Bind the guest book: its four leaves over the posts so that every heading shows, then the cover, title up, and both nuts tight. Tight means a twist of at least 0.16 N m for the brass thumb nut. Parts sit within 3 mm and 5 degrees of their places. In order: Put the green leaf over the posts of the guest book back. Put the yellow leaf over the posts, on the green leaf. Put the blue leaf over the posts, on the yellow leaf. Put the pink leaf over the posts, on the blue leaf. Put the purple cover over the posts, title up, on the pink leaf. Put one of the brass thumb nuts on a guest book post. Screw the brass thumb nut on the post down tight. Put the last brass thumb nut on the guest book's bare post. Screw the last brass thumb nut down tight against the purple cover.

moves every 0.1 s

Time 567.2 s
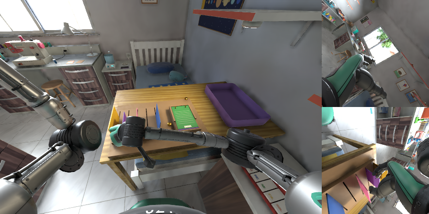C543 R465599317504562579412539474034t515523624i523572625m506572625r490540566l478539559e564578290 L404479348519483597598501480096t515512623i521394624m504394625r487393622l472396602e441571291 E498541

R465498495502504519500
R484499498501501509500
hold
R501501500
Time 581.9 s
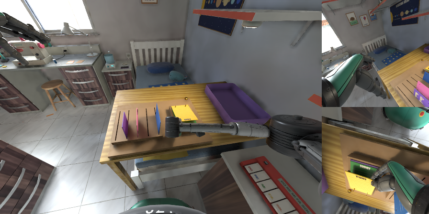C543 R528614345528527592496596473000t514540625i523554626m506555625r490543556l478542551e591563291 L402524344540588526497530405096t515512623i521394624m504394625r487393622l472396602e392562268 E498541

R500496500484500497500t500499500i500501500m500502500
R500496497482500497500t500499499i500502499m500502499
R498497494484500498500t500498499i500502499m500503499
R498498490491500498500t501490499i500508499m500508500r500499504l501498502
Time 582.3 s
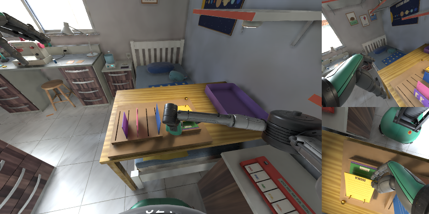C543 R527613343529547583500587451004t514538624i523557625m506558625r490543556l478542551e589560293 L402524344540588526497530405096t515512623i521394624m504394625r487393622l472396602e392562268 E498541

R499499489497500499500t501489500i500509500m500508500l500499503
R499500492t501492501i501506501m500505501r500498507l501498506
Rt500497501l500499504
Rr500501503
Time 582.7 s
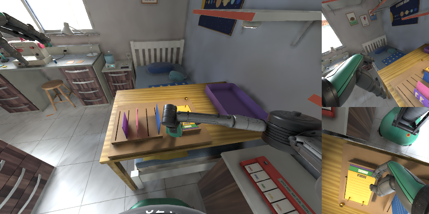C543 R527613341529547583500587450021t515529625i524564626m506565626r490541563l478540556e588561293 L402524344540588526496530405096t515512623i521394624m504394625r487393622l472396602e392562268 E498541

Rr500500502l500500502
R500499499t500499500i500502500m500501500r500500502
R499495495500501503500t500493500i500507500m500507500r500499502e503496500
R498490491500503507500l500500501
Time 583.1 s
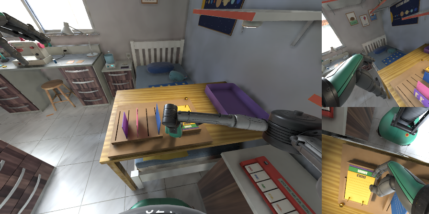C543 R527612339529548583497587450029t515525625i524568626m506569626r490541565l478540558e589560293 L402524344540588526497530405096t515512623i521394624m504394625r487393622l472396602e392562268 E498541

R496484486500505512500
R493480481500506518500r500500501
R490481483500507522500l501500501
R489485488500508524500
